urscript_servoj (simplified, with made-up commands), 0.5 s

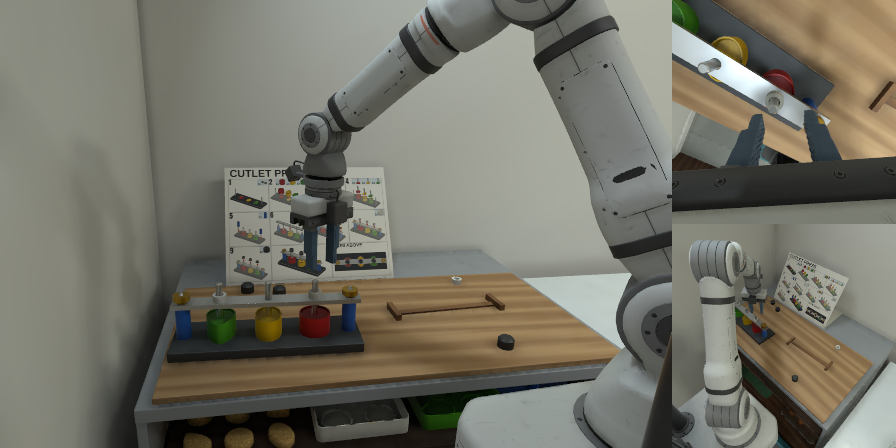R joints -38 24 104 0 52 6, 464 321 171, 1 1 -100, 54 -84 0, 39. Torso joints 511. Base. Camera -292 488 469, 93 -24 -29, -24 -97 3
servoj([-0.6697, 0.4212, 1.8066, 0.0007, 0.9055, 0.1035])
rq_move(163)
set_torso([0.511])
set_base([0.000, 0.000, 0.0000])

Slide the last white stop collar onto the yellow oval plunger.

servoj([-0.3925, 0.4276, 1.8633, 0.0020, 0.8468, -0.1732])
rq_move(161)
